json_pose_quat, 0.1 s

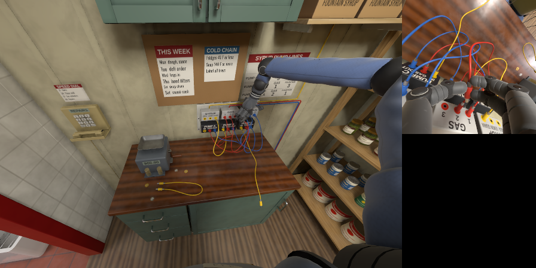R 863 -398 1195, 3 23 -97, -52 84 18, 4, tips 0 -15 159, 15 11 159, -15 13 160. Base. Camera 142 -20 1734, 75 -10 -65, -13 -99 0
{"arm": {"position": [0.863, -0.398, 1.195], "rotation": [0.046, -0.266, 0.957, 0.107], "gripper": 0.004, "thumb": [0.000, -0.015, 0.159], "index": [0.015, 0.011, 0.159], "middle": [-0.015, 0.013, 0.160]}, "base": [0.000, 0.000, 0.000]}

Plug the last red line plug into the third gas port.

{"arm": {"position": [0.886, -0.402, 1.185], "rotation": [0.063, -0.117, 0.986, 0.104], "gripper": 0.000, "thumb": [0.000, 0.003, 0.147], "index": [0.015, -0.003, 0.151], "middle": [-0.015, -0.004, 0.151]}}
